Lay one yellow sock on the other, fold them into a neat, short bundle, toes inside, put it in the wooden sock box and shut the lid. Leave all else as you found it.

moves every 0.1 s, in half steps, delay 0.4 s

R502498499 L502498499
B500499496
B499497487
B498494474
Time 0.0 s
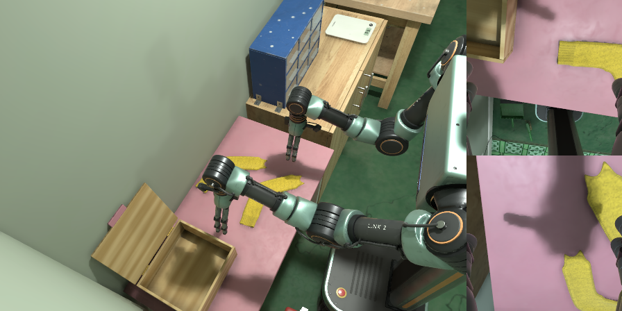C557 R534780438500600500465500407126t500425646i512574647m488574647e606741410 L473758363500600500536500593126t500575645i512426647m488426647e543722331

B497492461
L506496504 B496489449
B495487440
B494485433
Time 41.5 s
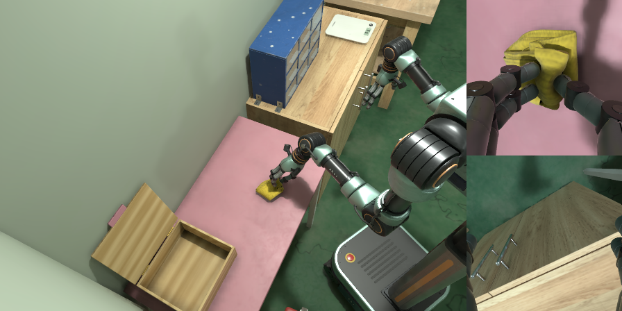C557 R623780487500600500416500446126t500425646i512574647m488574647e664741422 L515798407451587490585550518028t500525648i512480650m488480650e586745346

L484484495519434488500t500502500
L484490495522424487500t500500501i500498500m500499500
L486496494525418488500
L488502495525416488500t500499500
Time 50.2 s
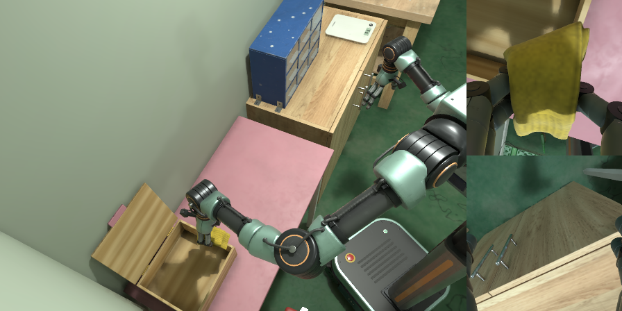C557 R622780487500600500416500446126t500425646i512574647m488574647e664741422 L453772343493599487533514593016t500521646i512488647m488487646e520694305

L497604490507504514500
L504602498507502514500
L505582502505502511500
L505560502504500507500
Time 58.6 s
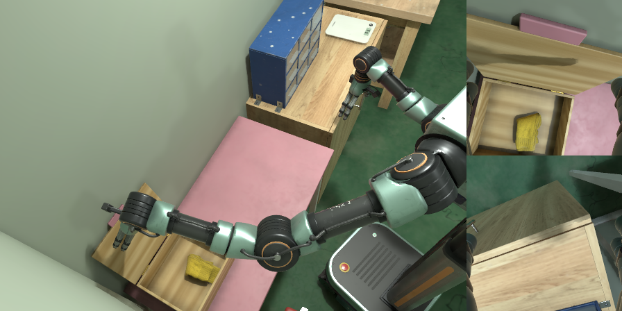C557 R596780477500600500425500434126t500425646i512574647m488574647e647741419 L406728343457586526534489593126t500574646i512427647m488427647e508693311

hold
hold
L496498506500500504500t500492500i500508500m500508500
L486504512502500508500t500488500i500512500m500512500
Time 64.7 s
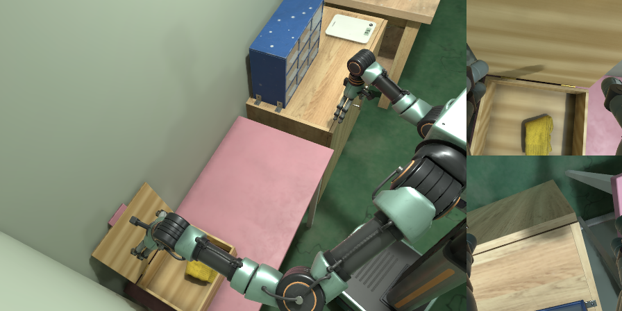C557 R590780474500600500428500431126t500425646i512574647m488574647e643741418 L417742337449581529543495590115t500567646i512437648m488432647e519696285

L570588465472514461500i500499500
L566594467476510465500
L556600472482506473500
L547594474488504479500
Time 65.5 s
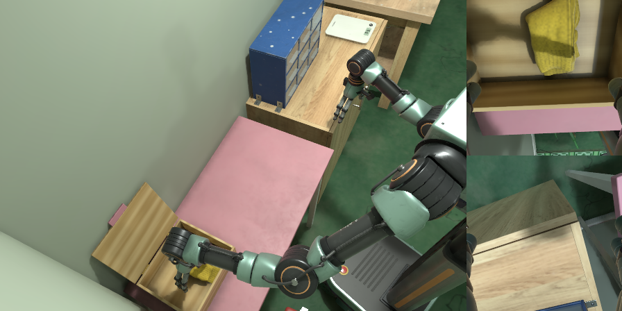C557 R590780474500600500428500431126t500425646i512574647m488574647e643741418 L444779323500600500558500582125t500572646i512429647m488430647e520710300

L522504489
L522500489500500500500
L522500489
L522500489
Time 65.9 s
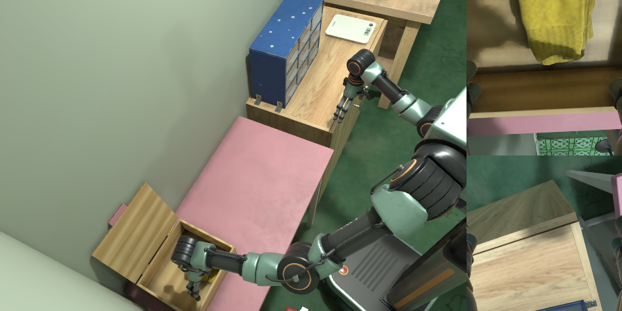C557 R590780474500600500428500431126t500425646i512574647m488574647e643741418 L452793318509599495558499581125t500572646i512429647m488430647e522714303

L522498489
L513494494
L496488502t500500499
L481472512501500502500
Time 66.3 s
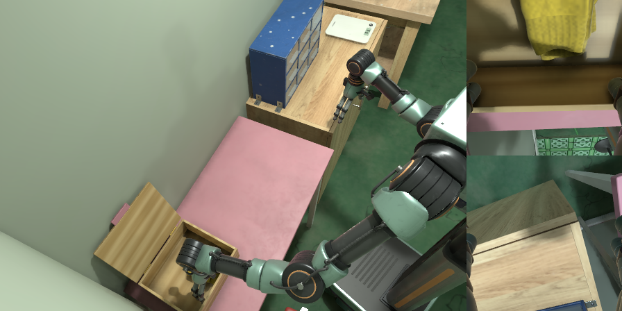C557 R590780474500600500428500431126t500425646i512574647m488574647e643741418 L455794317509599495558499581125t500571646i512429647m488430647e524715298

L471454519504500507500
L464430522506500513500
L461410521512498519500
L458404523516492523500t500500501
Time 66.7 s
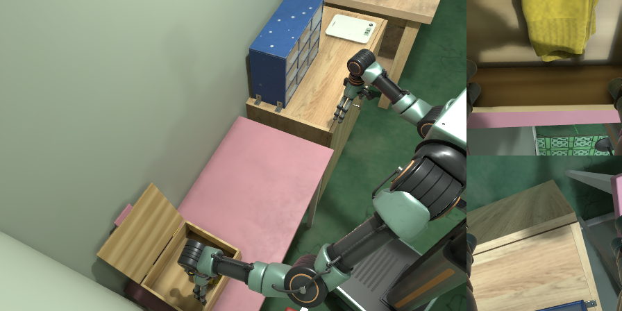C557 R590780474500600500428500431126t500425646i512574647m488574647e643741418 L456793316509599495558499581125t500571646i512429647m488429647e525715296

L451404527519488524500
L444406532520486526500
L440408536520486528500
L440410536520486528500
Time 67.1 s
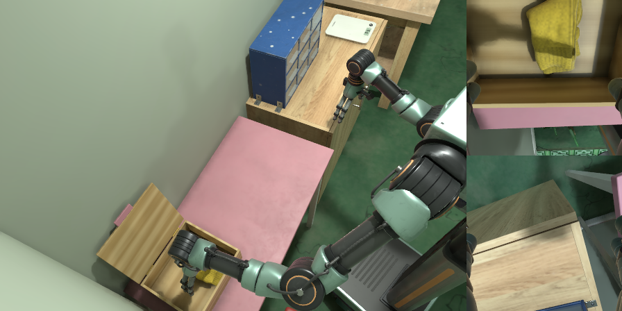C557 R590780474500600500428500431126t500425646i512574647m488574647e643741418 L447777321498600501557500582125t500571645i512429647m488429647e523710293

L440412536520488528500
L438416537519488529500
L434416537519488529500
L437426536518490527500
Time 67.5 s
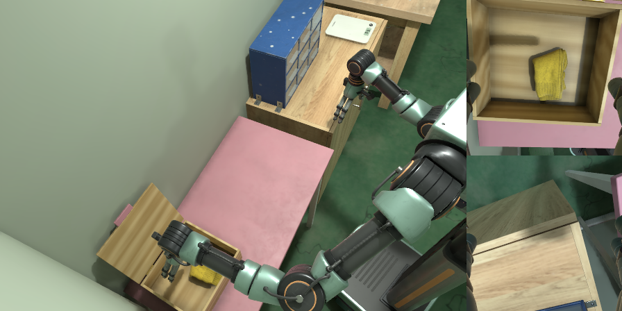C557 R590780474500600500428500431126t500425646i512574647m488574647e643741418 L434758328479597514549498587125t500571646i512429647m488429647e520701287

L444430535517490525500
L454442529513492522500
L464452522512494519500
L479470512508496512500
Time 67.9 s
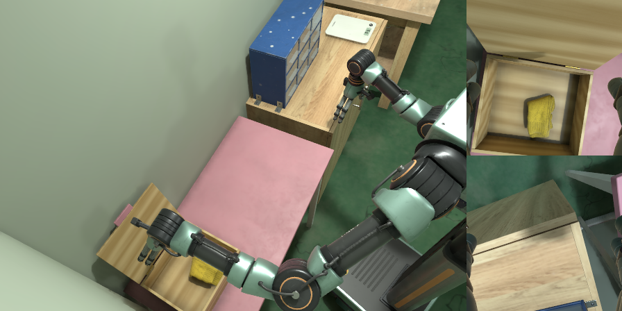C557 R590780474500600500428500431126t500425646i512574647m488574647e643741418 L419740336458588524541495591125t500571646i512429647m488429647e517697289

hold
hold
L503498501m500501500
L496500506t500491500i500509500m500509500
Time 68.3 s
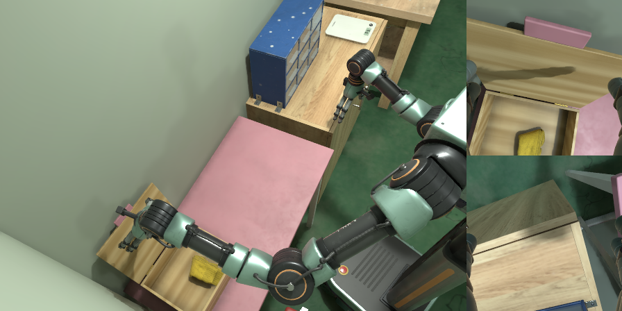C557 R590780474500600500428500431126t500425646i512574647m488574647e643741418 L409729342445578530538491592125t500571646i512429647m488429647e514697294

L490502512t500489500i500512500m500512500
L483504515497502499500t500490500i500511500m500511500
L479504517497504499500t500493499i500503499m500504499
L480504519t500495500i500504500m500504500
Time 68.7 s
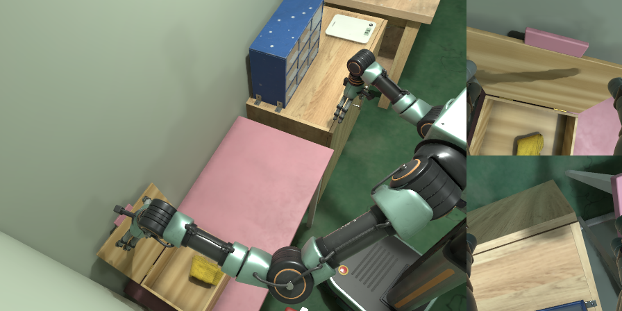C557 R590780474500600500428500431126t500425646i512574647m488574647e643741418 L408729343444577530537491592124t500571646i512430647m488430647e514697295

L484504517500502500500t500503500i500502500m500502500
L487504513500502500500t500495502i500510501m500510501
L489502510t500498499i500502500m500502500
L493500508t500491500i500506500m500507500
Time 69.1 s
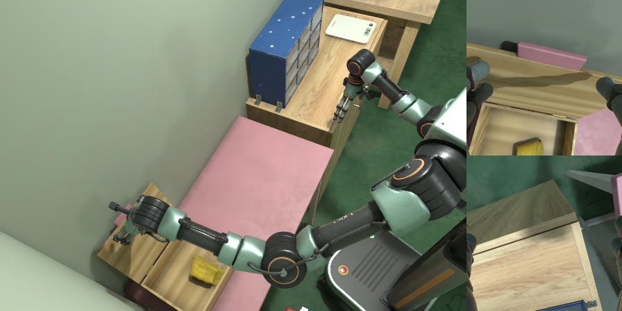C557 R590780474500600500428500431126t500425646i512574647m488574647e643741418 L404730346445578530539492592100t500558646i512441647m488442647e511699304

L497498508t500500499i500497500m500497500
L500498504500502500500
Li500497500m500496500
hold
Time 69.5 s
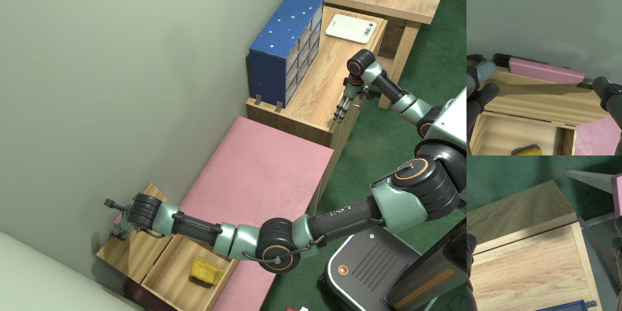C557 R590780474500600500428500431126t500425646i512574647m488574647e643741418 L400731349446578531540491591091t500555646i512447647m488448647e509698312

hold
Lt500483500i500516500m500497501
Li500517501
Lt500485499i500517500m500497501
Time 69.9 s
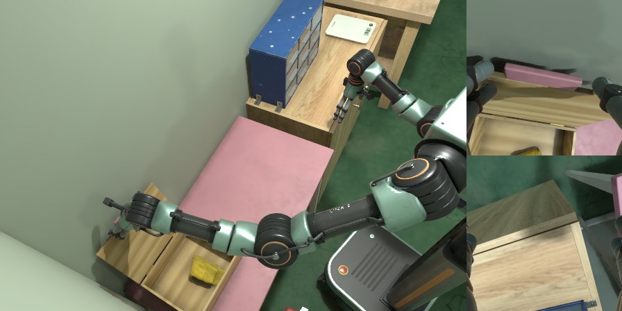C557 R590780474500600500428500431126t500425646i512574647m488574647e643741418 L400732350446578531541491591093t500556646i512445647m488445647e508697314

Lt500493499i500515499m500496500
Lt500492498i500517498m500495500
Lt500488498m500495500
Lt500484497m500496500
Lt500480496m500496500
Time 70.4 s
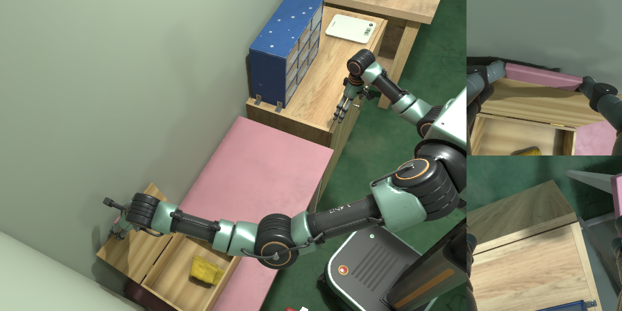C557 R590780474500600500428500431126t500425646i512574647m488574647e643741418 L400732350446578531541491591074t500541646i512458648m488442648e508697314

Lt500478496m500496500
Lt500478496m500495500
hold
hold
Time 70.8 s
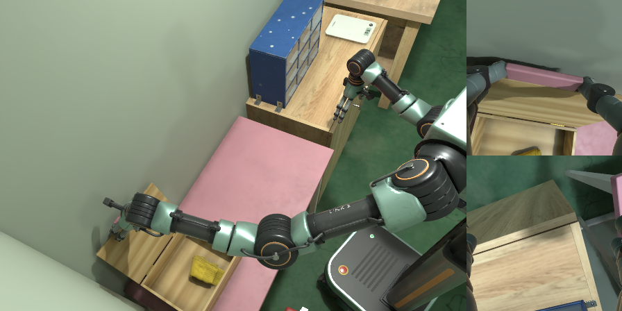C557 R590780474500600500428500431126t500425646i512574647m488574647e643741418 L399732350446578531541491591075t500540645i512459648m488436648e508697314

L519490488496498496500
L535486480492498488500
L552484470488498481500
L568482462486498476500
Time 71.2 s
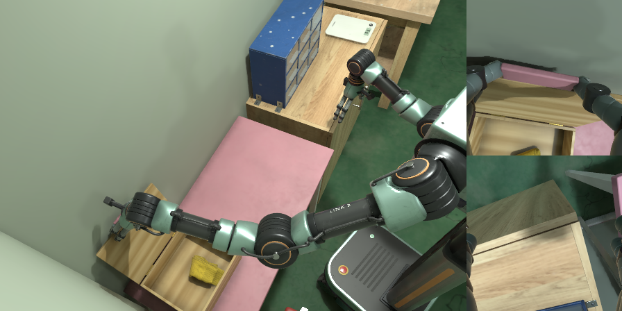C557 R590780475500600500428500431126t500425646i512574647m488574647e643741418 L400732350446578531541491591076t500536645i512455648m488431648e508697314

L578486455483500470500
L579494452482500469500
L582502450481500467500
L582508453480500468500
